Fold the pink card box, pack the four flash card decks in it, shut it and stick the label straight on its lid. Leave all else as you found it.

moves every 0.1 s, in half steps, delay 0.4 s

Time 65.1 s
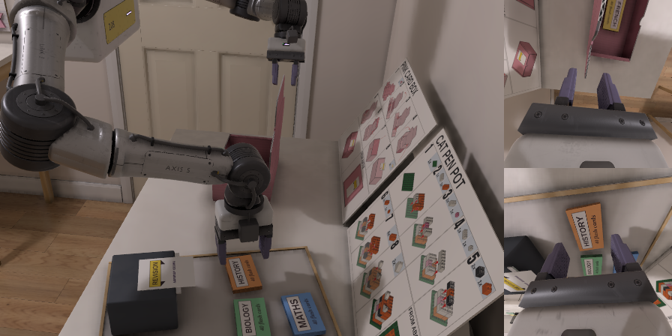C529 R505654432500600500597500525069e429581419 L527613558496590456401502514036e502583654

R501504498
hold
R500500500500500500497
hold
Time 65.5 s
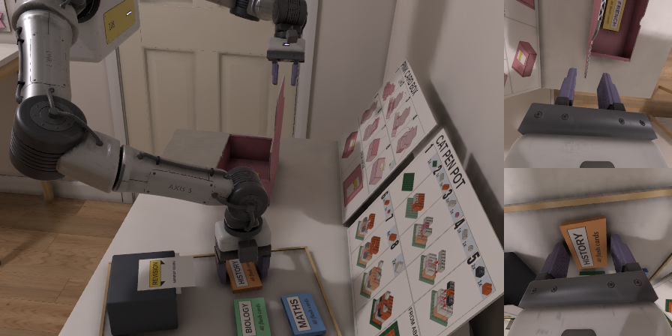C529 R505662433500600500597500525069e430585420 L527613558496590456401502514036e502583654

R500498500500500500497
hold
R500500500500500500497
R500500500
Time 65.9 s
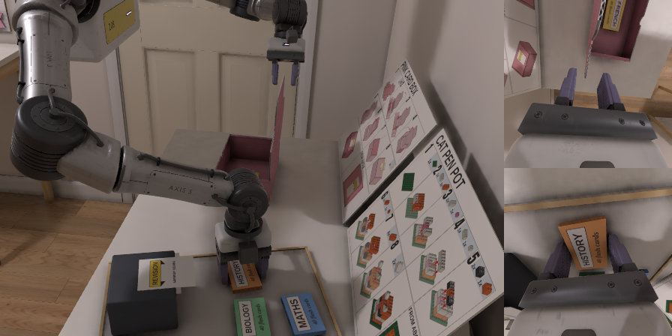C529 R505662433500600500597500525063e430585420 L527613558496590456401502514036e502583654

R500500500500500500497
hold
R500500500500500500497
hold
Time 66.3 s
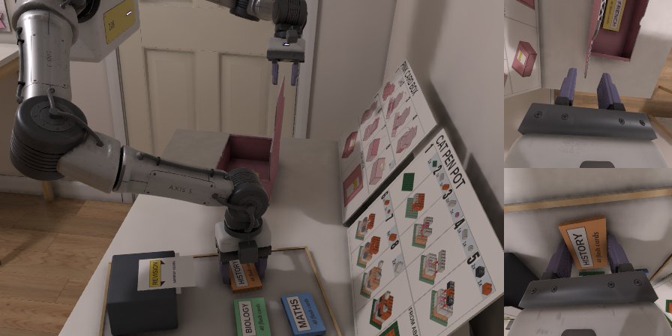C529 R505662433500600500597500525057e430585420 L527613558496590456401502514036e502583654

R500500500500500500497
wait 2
R500466500
R499434504500502500497
R498418522500506500500
R493424551500510500500
R489450581500516500500
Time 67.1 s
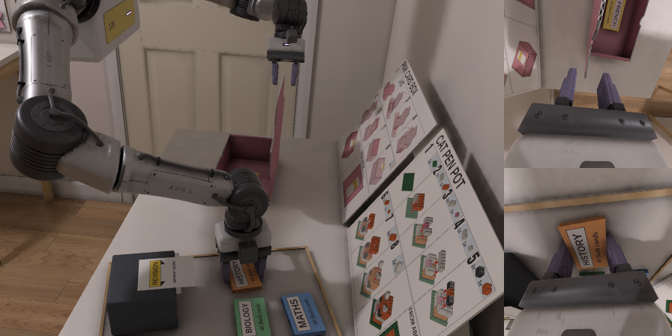C529 R505661433500600500597500525054e430585420 L527613558496590456401502514036e502583654

R486476600500520500500
R484492608502522501500e521514509
R483494610502524501500
R483494610500524500500
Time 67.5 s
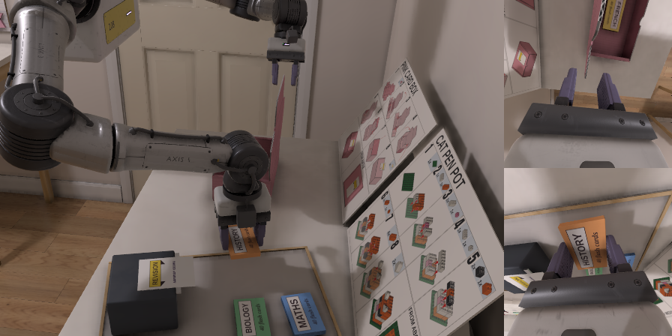C529 R503644443500600500598500518054e428579418 L527613558496590456401502514036e502583654

R483494610500522500500
R482494609502522501500
R483494600502522501500
R491498562500514500500
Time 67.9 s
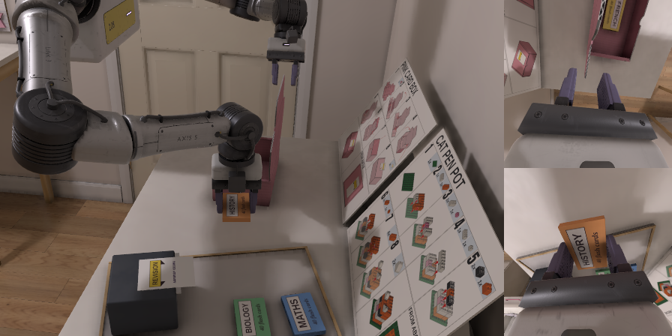C529 R500642466500600500600500501054e433583421 L527613558496590456401502514036e502583654

R498500522
hold
hold
R513500544
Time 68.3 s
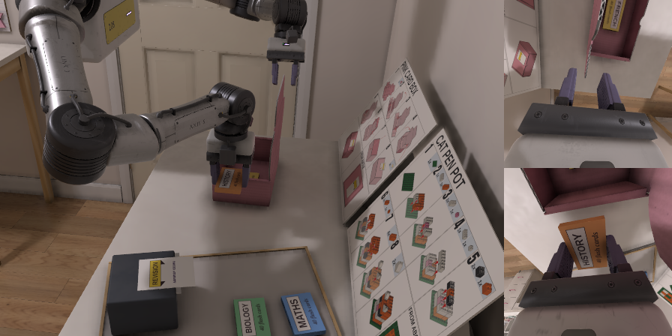C529 R497641486500600500599500486054e441590426 L527613558496590457401502514036e502583654

R524502589
R529502611
R527506604
R523524586
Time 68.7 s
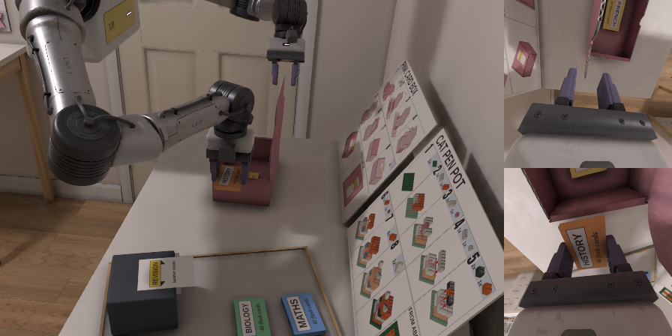C529 R497641489500600500599500486054e443592429 L527613557496590456401502514036e502583654

R518548566
R511566540
R506574515
R504562501
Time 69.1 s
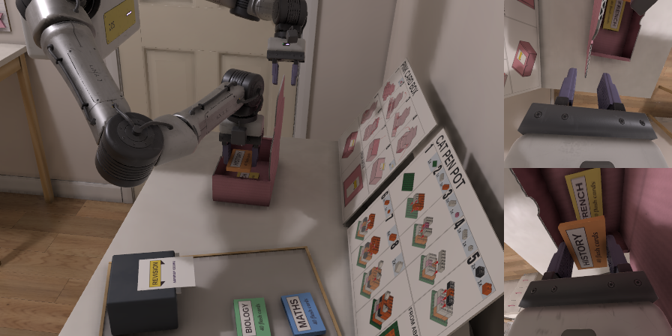C529 R503644511500600500599500486054e457602443 L527613558496590456401502514036e502583654

R501542498500500500512
R500518500
hold
hold
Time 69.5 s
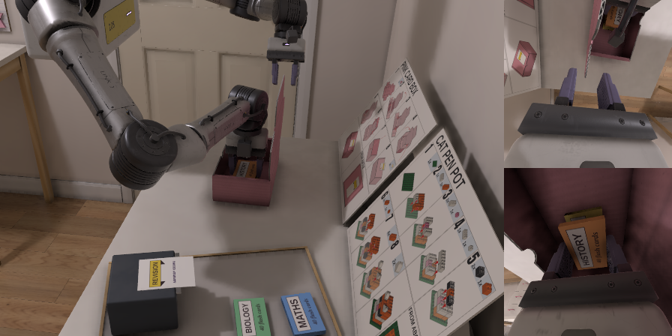C529 R505658516500600500599500486054e458608450 L527613558496590456401502514036e502583654

hold
hold
R498454499
R495410496
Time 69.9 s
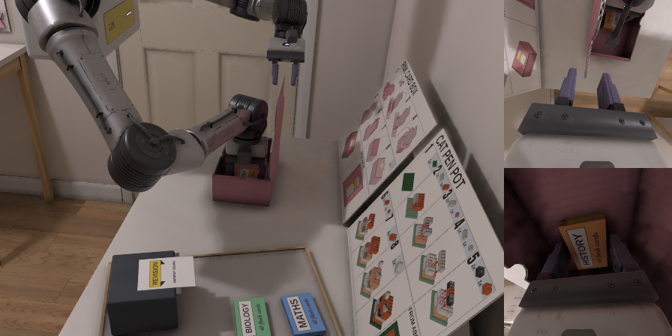C529 R505660516500600500599500486066e458609450 L527613558496590456401502514036e502583654

R493404471500500500503e505454463
R485426442
R480460414
R478490400
R482502392
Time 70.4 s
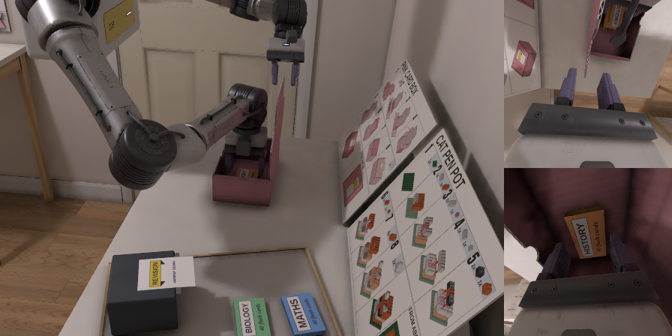C529 R504648516500600500599500486066e459603446 L527613558496590456401502514036e502583654

R487504389500498500500
R503506389500494500500
R514506390500492500500
R529506395500490500500
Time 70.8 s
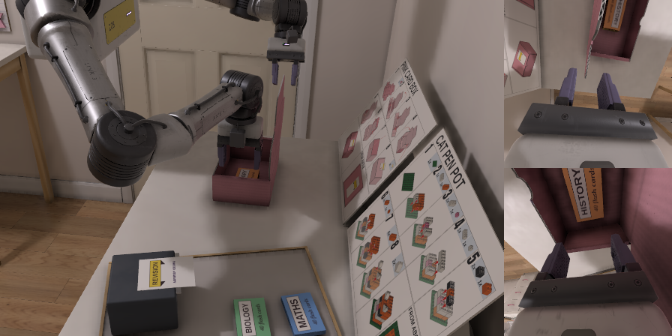C529 R500641497500600500599500486069e447594431 L527613558496590456401502514036e502583654

R539508398500488500500
R545508400500488500500
R548506400500488500500
R548506400498486499500
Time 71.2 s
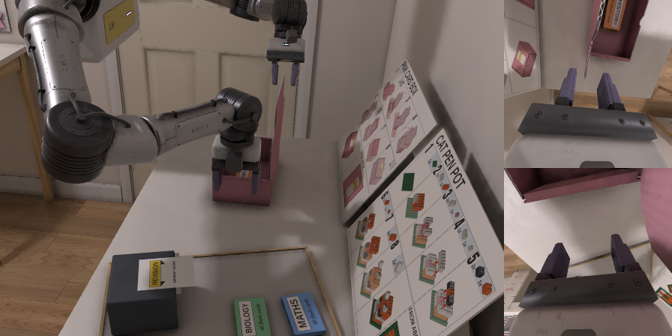C529 R501642473500600500600500491069e436586423 L527613558496590456401502514036e502583654

R548508400498486499500
R548508400498486499500
R548508400500486500500
R549508401500486500500
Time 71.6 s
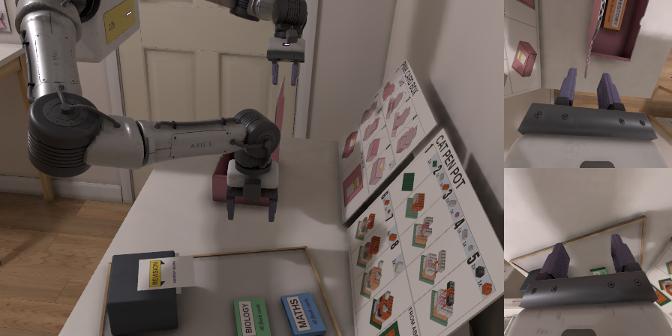C529 R511644451499600501600501500069e436583422 L527613558496590456401502514036e502583654

R548508403498486499500
R548506403498486499500
R545506410498488499500
R530504444498492499500
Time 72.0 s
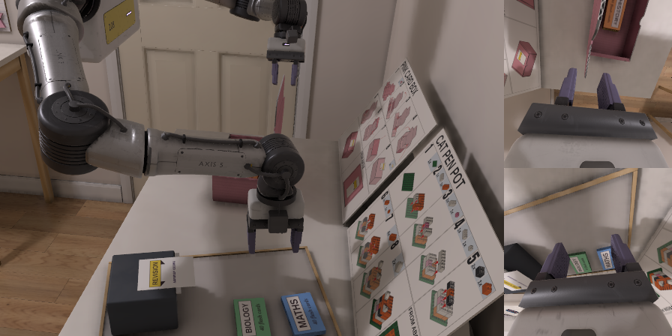C529 R520646431499600501600501510069e440583423 L527613558496590456401502514036e502583654

R512502482
hold
hold
R500500500
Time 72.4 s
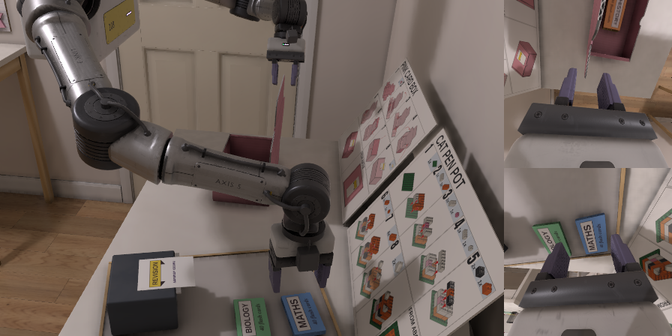C529 R530647410500600501598500519069e452584430 L527613558496590456401502514036e502583654

hold
R500514500
R503546500
R503566503499498502500
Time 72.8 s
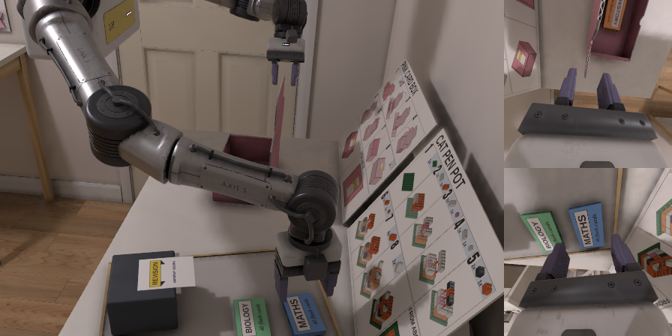C529 R531647408500600500598500521069e455584431 L527613558496590456401502514036e502583654

R502562504
R502546501500498500497
R501524498
R501508498
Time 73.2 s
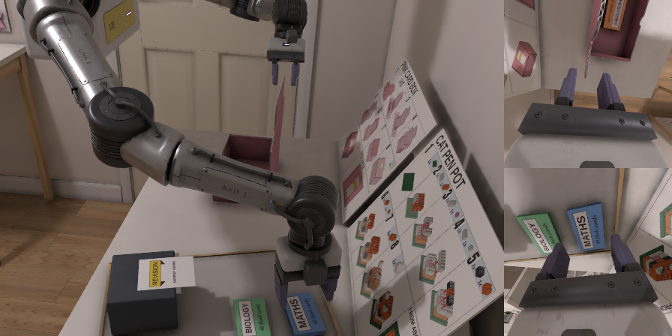C529 R532654407500600500598500521069e458587435 L527613558496590456401502514036e502583654

R500502500500500500497
hold
R500498500500500500497
hold
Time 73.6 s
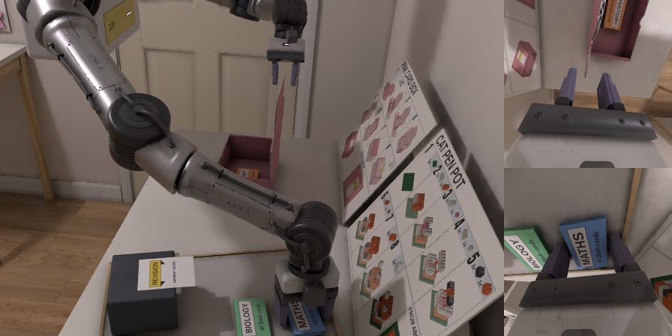C529 R532662408500600500598500522066e461590438 L527613558496590456401502514036e502583654

R500500500500500500497
hold
R500500500500500500497
hold
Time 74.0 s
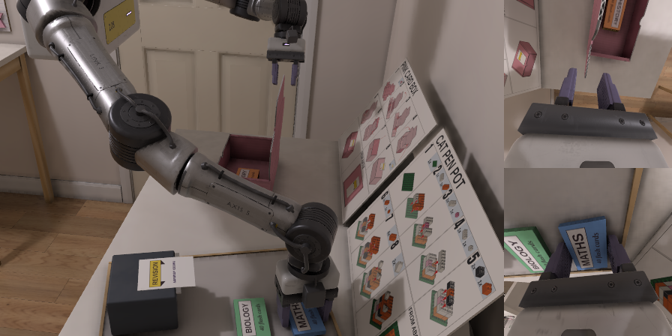C529 R532662408500600500598500522060e461590438 L527613558496590456401502514036e502583654

R500500500500500500497
R500486500
R502456501500500500497e485474475
R498430506500502500500
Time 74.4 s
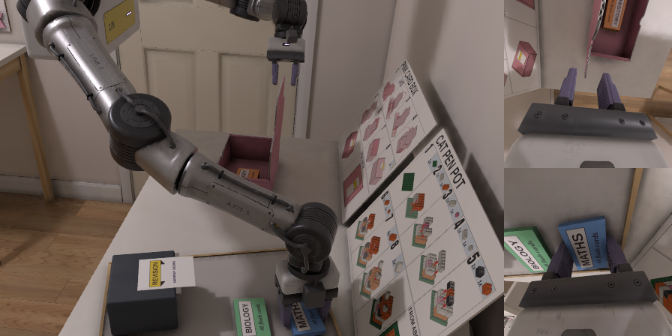C529 R532662408500600500598500522055e461590438 L527613558496590456401502514036e502583654

R488420524500504500500
R476432552500508500500
R464460576500510500500
R459484593500512500500
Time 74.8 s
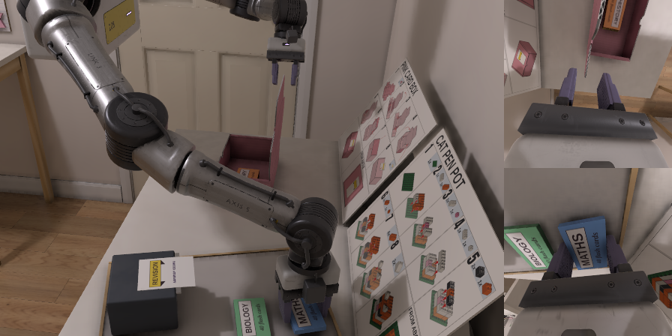C529 R532658408500600500598500522054e459588436 L527613558496590457401502514036e502583654

R456496598502512501500
R455498600502512501500
R456498598502514501500
R458496597503514500500
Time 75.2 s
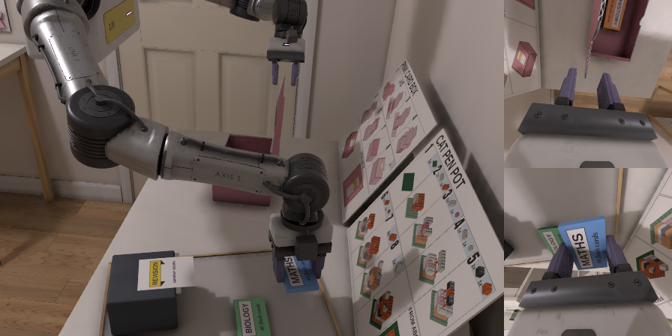C529 R526644420500600499599500516054e445582425 L527613558496590456401502514036e502583654

R456496598503512500500
R455498597502512501500
R456498598502514501500
R458498600500514500500e506508505
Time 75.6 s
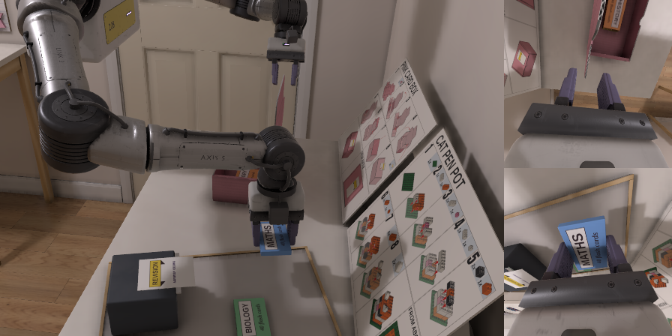C529 R518643439500600499600500508054e439583423 L527613558496590456401502514036e502583654

R458496597500512500500e511512509
R456496596502512501500
R456498598502512501500
R466498580500510500500
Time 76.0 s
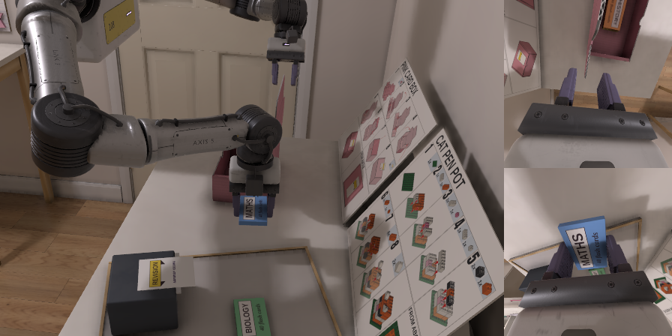C529 R507642463500600500600500496054e437585423 L527613558496590456401502514036e502583654

R483498540
hold
hold
hold
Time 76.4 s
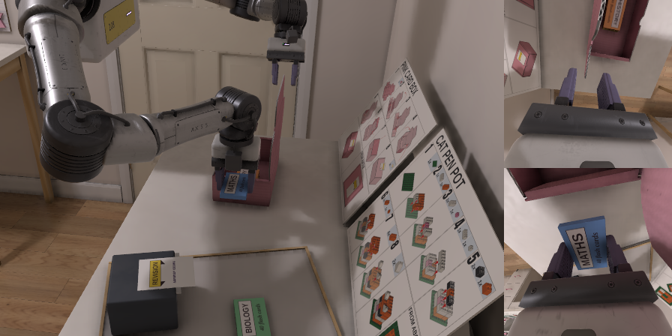C529 R498641484500600500599500488054e441590426 L527613558496590457401502514036e502583654

R512502543
R522502584
R528502605
R528504599
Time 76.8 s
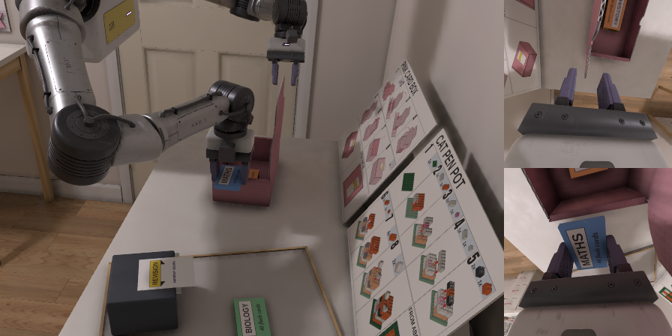C529 R496641486500600500599500486054e441590426 L527613558496590456401502514036e502583654

R524518589
R519536572
R513556547
R508568519
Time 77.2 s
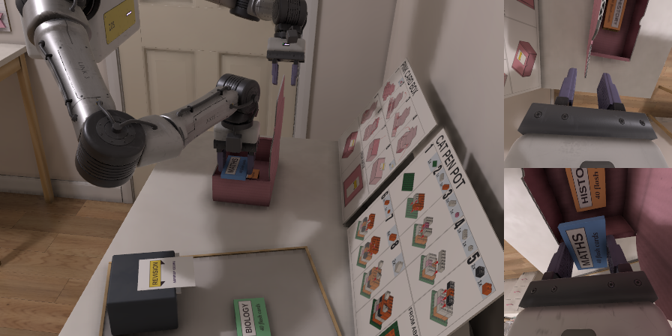C529 R501642503500600500599500486054e455599439 L527613558496590457401502514036e502583654

R502558501
R500538497500500500512
R500516500
hold
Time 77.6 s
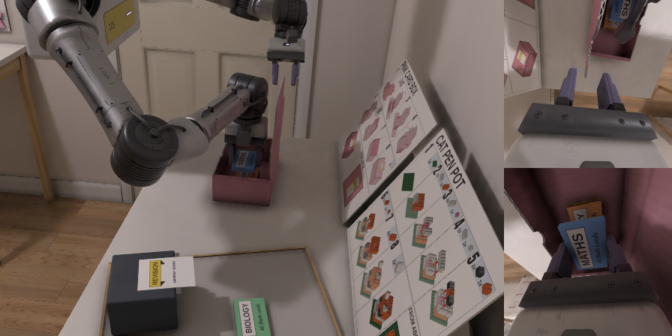C529 R505651517500600500599500486054e459606449 L527613558496590457401502514036e502583654

R501500498
R501500498
hold
hold
